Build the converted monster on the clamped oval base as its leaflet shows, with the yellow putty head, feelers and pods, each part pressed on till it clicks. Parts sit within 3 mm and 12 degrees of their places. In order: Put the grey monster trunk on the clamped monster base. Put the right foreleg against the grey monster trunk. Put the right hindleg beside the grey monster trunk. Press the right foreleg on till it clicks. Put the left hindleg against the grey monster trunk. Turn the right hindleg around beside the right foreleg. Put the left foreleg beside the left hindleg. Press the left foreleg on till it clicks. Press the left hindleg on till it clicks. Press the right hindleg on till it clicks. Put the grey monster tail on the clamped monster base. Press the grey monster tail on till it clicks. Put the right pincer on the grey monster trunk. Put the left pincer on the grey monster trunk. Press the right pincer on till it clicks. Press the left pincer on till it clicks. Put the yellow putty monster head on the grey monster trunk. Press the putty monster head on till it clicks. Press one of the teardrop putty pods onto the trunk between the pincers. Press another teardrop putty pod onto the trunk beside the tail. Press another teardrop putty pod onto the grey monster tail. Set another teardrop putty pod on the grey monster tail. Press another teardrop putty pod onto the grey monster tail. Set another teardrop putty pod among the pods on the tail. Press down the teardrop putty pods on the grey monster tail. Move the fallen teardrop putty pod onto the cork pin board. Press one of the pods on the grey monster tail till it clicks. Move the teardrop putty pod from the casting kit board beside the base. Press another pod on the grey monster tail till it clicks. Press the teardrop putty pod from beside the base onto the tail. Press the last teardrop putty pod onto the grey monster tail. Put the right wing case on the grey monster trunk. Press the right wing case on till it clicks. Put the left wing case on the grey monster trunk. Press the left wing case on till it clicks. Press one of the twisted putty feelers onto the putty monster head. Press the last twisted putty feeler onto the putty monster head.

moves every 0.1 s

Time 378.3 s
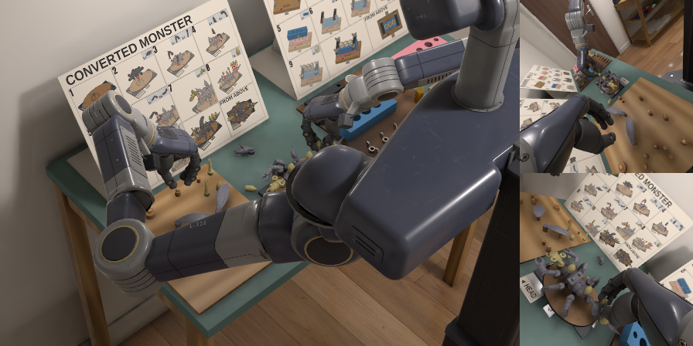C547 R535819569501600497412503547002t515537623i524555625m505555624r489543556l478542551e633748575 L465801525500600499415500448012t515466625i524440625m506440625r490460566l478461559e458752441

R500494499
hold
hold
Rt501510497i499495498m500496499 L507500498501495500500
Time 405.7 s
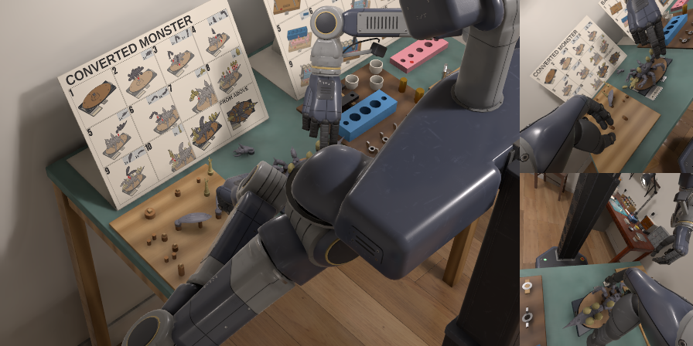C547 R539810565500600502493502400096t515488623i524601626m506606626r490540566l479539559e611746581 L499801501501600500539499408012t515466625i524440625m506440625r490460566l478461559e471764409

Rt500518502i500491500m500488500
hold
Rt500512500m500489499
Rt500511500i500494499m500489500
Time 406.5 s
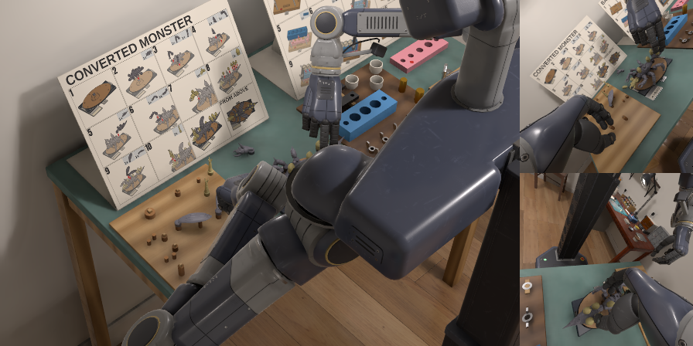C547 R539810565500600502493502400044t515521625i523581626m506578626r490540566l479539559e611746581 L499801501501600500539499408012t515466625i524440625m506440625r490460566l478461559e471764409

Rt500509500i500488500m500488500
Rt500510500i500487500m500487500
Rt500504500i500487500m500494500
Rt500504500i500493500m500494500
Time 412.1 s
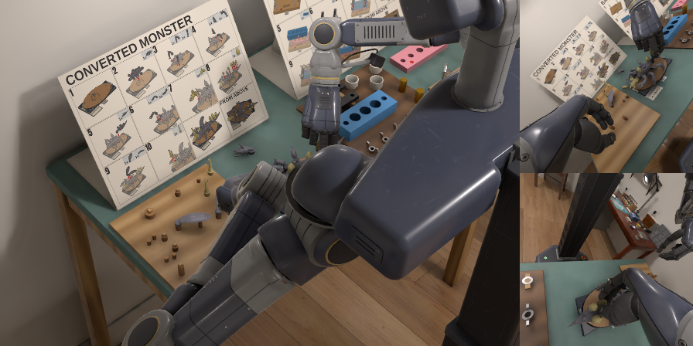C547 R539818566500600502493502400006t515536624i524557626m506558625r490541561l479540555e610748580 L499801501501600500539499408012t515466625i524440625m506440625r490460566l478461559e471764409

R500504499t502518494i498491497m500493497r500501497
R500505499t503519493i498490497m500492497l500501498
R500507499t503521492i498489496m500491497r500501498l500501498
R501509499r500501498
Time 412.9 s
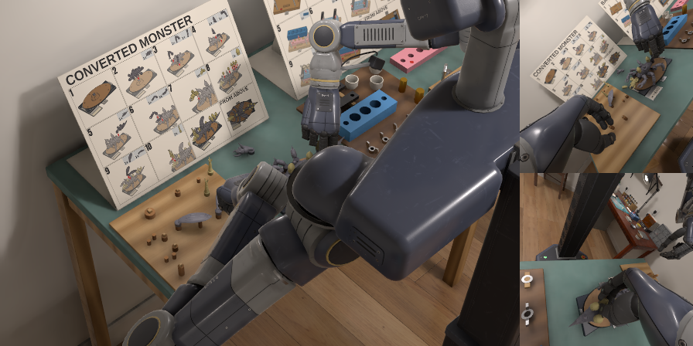C547 R539819566500600502493502400003t516538624i524555625m506556625r490543556l478542551e609750580 L500801501501600500539499408012t515466625i524440625m506440625r490460566l478461559e471764409

R501498499
R501495499
R501493498
Rt501519492i497490496m500491495l500500499
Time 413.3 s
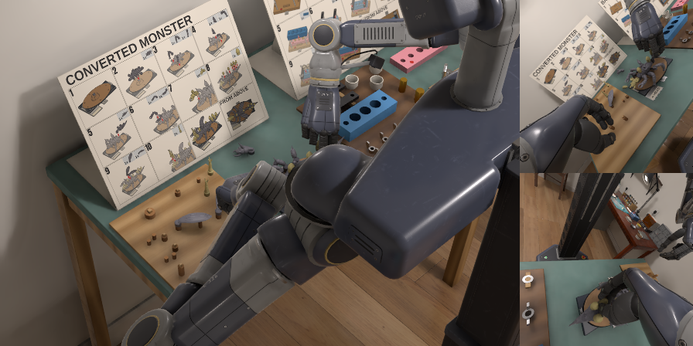C547 R539819566500600502493502400003t516538624i524556625m506557626r490543556l478542551e610749580 L499801502501600499539499408012t515466625i524440625m506440625r490460566l478461559e471764409

R501494498
hold
hold
hold
Lt499505501i500493502m500503498
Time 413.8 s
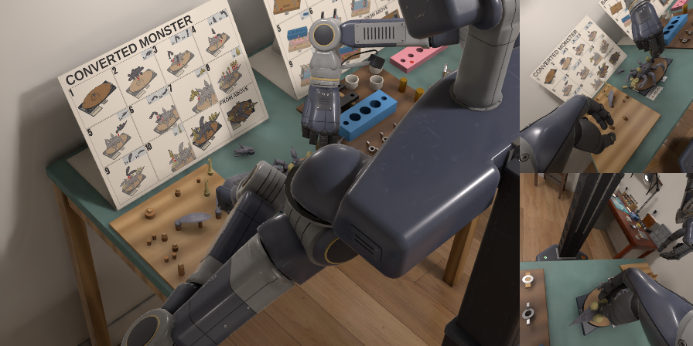C547 R539819566500600502493503400004t516538624i524556625m506557626r490543556l478542551e610749580 L499801502501600500539499408012t515467625i524440625m506440625r490460566l478461559e471764409

Lt499519502i498478503m499513486
Lt499534501i495465501m499519467
Lt500538498i492464497m499512457
Lt501528496i494476496m501503467
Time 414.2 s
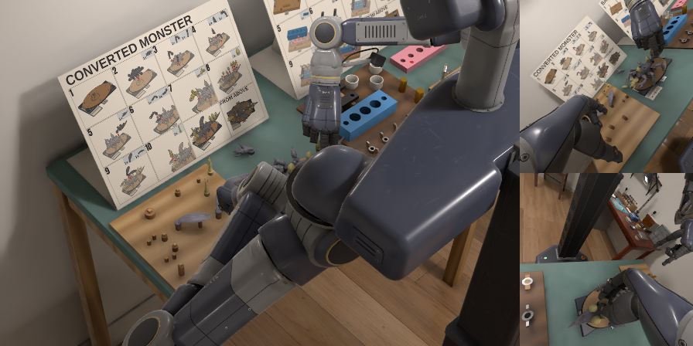C547 R539817565500600502493502400003t516539624i524556625m506557625r490543556l478542551e610749580 L500801501501600500539499408058t515503626i518401626m505459584r490460566l478461559e471764409

Li496489497
Lm501499494
hold
Rt500514495i498492497m499492496 Lt500492501i500504501
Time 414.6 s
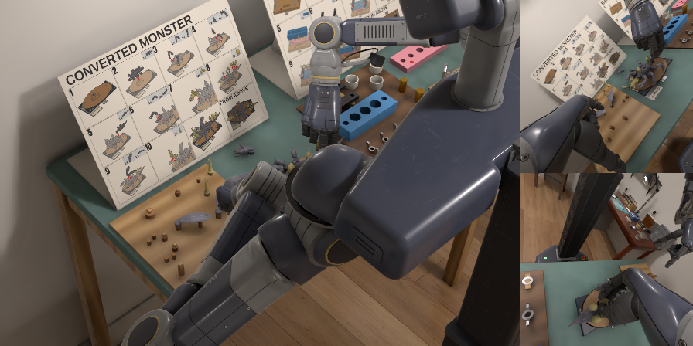C547 R539817566500600502493502400003t516539624i524556625m506557625r490543556l478542551e610749580 L499801501501600500539499408071t515511623i515395624m506457574r490460566l478461559e471764409

Rt500505499i499497499m500497499 Lt500484501i500512501
Rt500499500i500501500m500501500 L501499500i500516501
Rt500498500i500502500m501502500 L501498501500501500500t500488500i500513500
Rt500498500i500503500m500503500 L501497502500501501500t500488500i500513500
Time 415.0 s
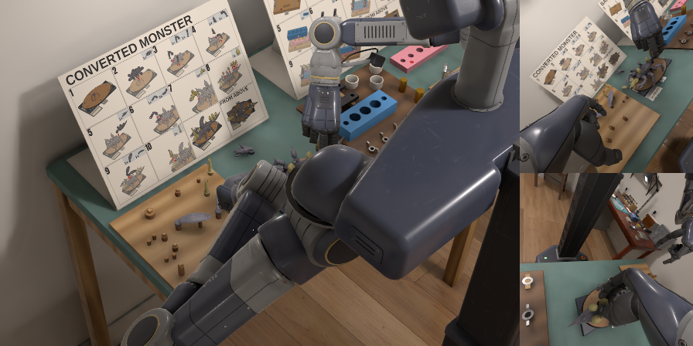C547 R539817566500600502493502400007t515536624i524558626m506559625r490543556l478542551e610749580 L500801502501600500538499408047t515495624i515411625m506457574r490460566l478461559e471764410

R500496499 L500496502t500486500i500513500
R500492499e499493502 L501496503501501501500t500487500i500513500
R501485499 L501496503500502501500t500490500i500512500
R501480499500501500500t500499500m500499500r500499502l500499501 L501495504500502501500t500491500i500512500
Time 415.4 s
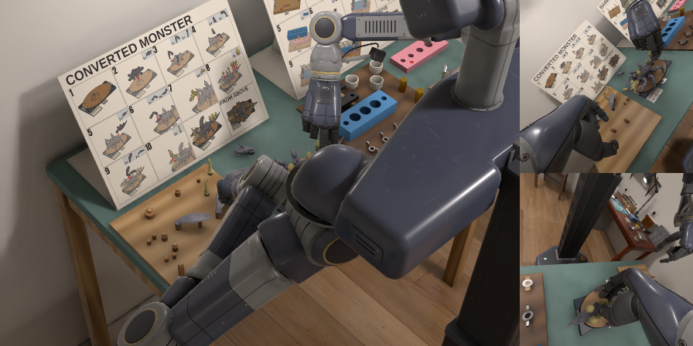C547 R539813565500600502493502400010t515535624i524560626m506561625r490543556l478542551e610746580 L499799503499600500536500407022t515479625i515428625m506457574r490460566l478461559e469764412

R503480502500506500500r500499504l501497503 L501496508501503502500t500492500i500504500
R506484503500513500500t500498500l501499504 L501498512501504504500t500497500i500505500
R508491505500522501500r500499506l501499506e528498497 L502499517501506505500t500496500
R510497507500528501500r500499505e534501494 L503499520501507505500t500490497i501512497m500500499r500500499
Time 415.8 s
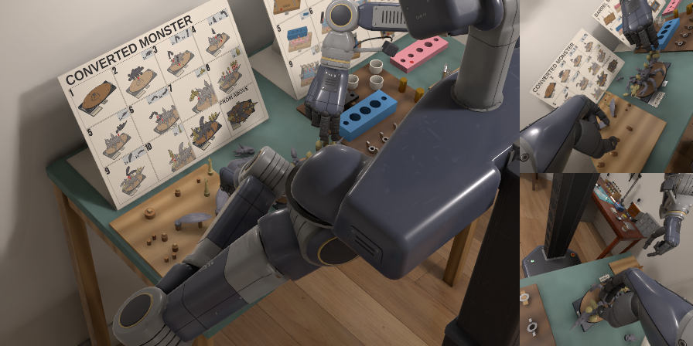C547 R541807567500600503468503405011t515534624i524560626m506560625r490541562l478540556e618744580 L499798510493600501529503404013t515473625i515435625m506457574r490460566l478461559e467764419

R512499508499530501500r500499505l501499504e536503491 L502499524500508506500t500498500i500501500m500499500r501500500
R512499508499530501500r500500502l500500502e536504488 L502499528500510508500t501489497i502511497m500500499r500500499l501499499
R511499508499531501500r500500502e535503486 L502500532501511509500t500504501i499495501m500500501r500500501l501500500
R511500507500531501500r500500501l500500501e533502485 L502500534501512509500i499496501
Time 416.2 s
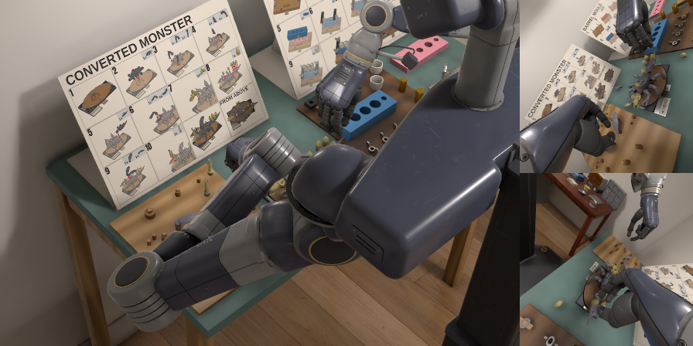C547 R546807571500600501429501430011t515533624i524560626m506560625r490541566l478539559e634745575 L500798523482598503514505401004t516467623i516440624m506457574r490460566l479461559e463762433

R511500507500530501500e531500485 L502500536500513510500l500500501
R510499507499530501500e526498486 L502500538499513511500
R509499507499527500500 L503504539499513511500
R508500505500523500500 L503510538499513510500
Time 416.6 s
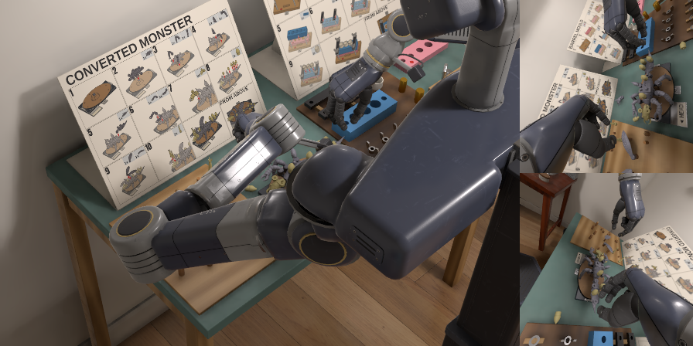C547 R549807574500600500408500461011t515533624i524560626m506560625r490540566l478539560e646745569 L500799538469595505496504400011t515472624i515436625m506457574r490460566l479461560e462757451

R506502503500517500500 L501518534498511509500
R504503501500510500500 L501526527498509508500e507498525
R502502500500505500500 L501535516500506505500e508507512
L500541506501503502500e509516501
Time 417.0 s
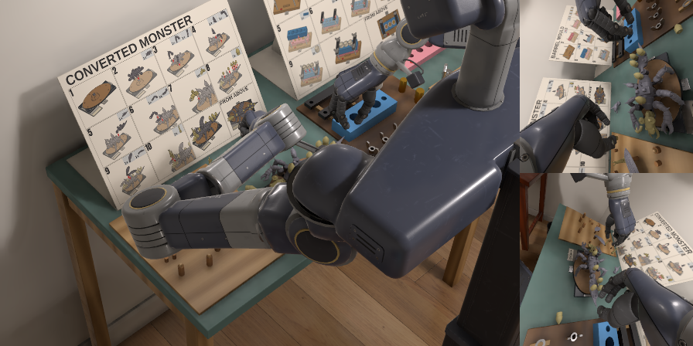C547 R551808576500600500402500479011t515533624i524560626m506560625r490540566l478539560e650744566 L500810551459591507482500402011t515472624i515436625m506457574r490460566l479461560e465757462

L500541499e508518496
L500535497e508517496
L499525498500500500500
L500517498
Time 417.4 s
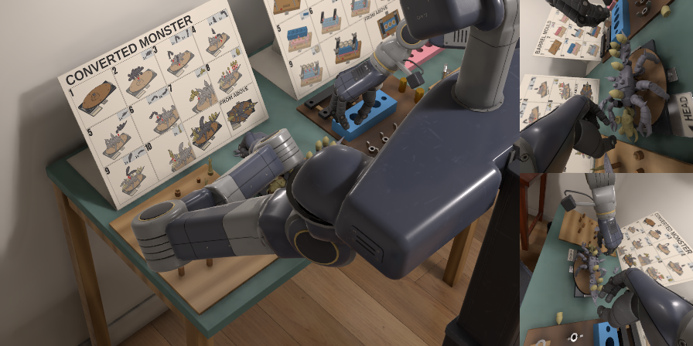C547 R551808576500600500402500479011t515533624i524560626m506560625r490540566l478539560e650744566 L500825551458591507481500402011t515472624i515436625m506457574r490460566l479461560e468764461

R500499499 L500509498
hold
hold
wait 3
R499500498
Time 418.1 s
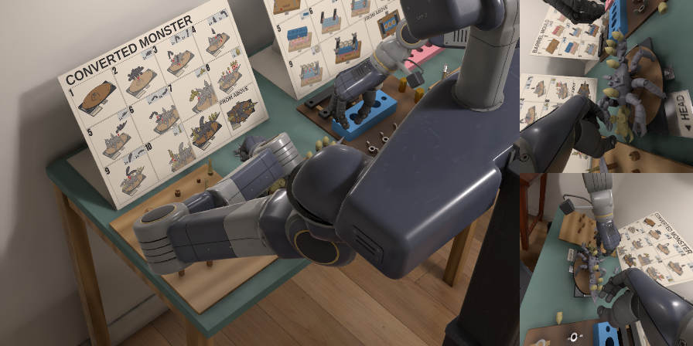C547 R551808576500600500402500479011t515533624i524560626m506560625r490540566l478539560e650744566 L500827551459591507481500402011t515472624i515436625m506457574r490460566l479461560e468765460

hold
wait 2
Rt504501500i500505501m500501500
Rt527513496i502528501m501515504r500499505l500500501
Rt545530484i503557492m501541505r499507532l499500516
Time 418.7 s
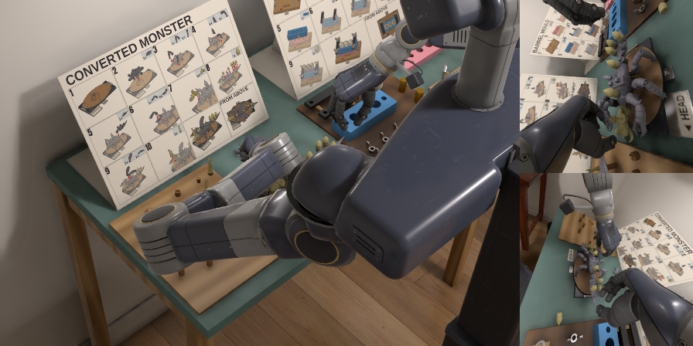C547 R551808576500600500402500479015t523536624i525568627m506563627r490540567l478539560e650744566 L500827551459591507481500402011t515472624i515436625m506457574r490460566l479461560e468765460

Rt544546469i503565480m499569493r494547553l493522540
Rt521553458i500553472m498573476r494592534l484565536
Rt498544462m498548476r494591502l482580509
Rt492524478i499512489m499521484l485559486
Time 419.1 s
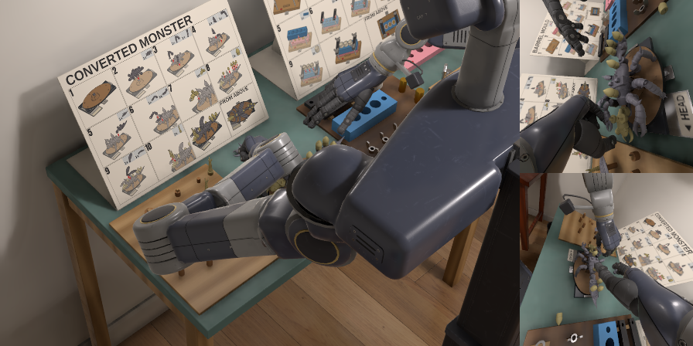C547 R551808576500600500402500479036t569586588i527635605m505639616r485606621l468580605e650744566 L500827551459591507481500402011t515472624i515436625m506457574r490460566l479461560e468765460

Rt494507495i499500501m499503496
Rt499492507i493477519m499479513r500495503l498504496
Rt493478514i490445529m499432517r502457517l501484511
Rt482465512i492421522m501403485r505414498l511440512
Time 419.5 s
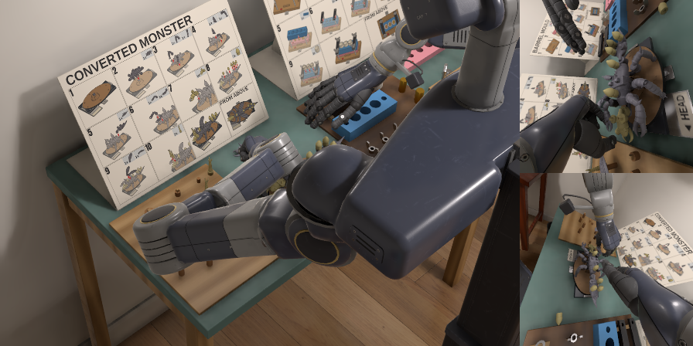C547 R551808576500600500402500479012t559593583i520618618m504622622r483625613l458616591e650744566 L500827551459591507481500402011t515472624i515436625m506457574r490460566l479461560e468765460

Rt469457501i497432507m502422457r506415461l518423483
Rt470464496m502463456r505449451l516441461
Rt479477493r502486467l511478465
Rt492490495i500496499m501498493
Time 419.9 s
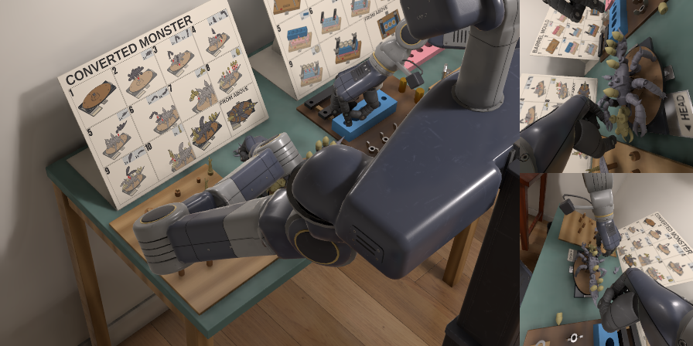C547 R551808576500600500402500479000t529551586i517551625m506544581r490541575l476539570e650744566 L500827551459591507481500402011t515472624i515436625m506457574r490460566l479461560e468765460

Rt496498497i501497499m501500495r500500494l501500494
R498499498500500502500t499499498 L500503499
R494499498498500505500t499499498l500500497 L500508499
R489500497496500509500t498499498r500500499 L501511499
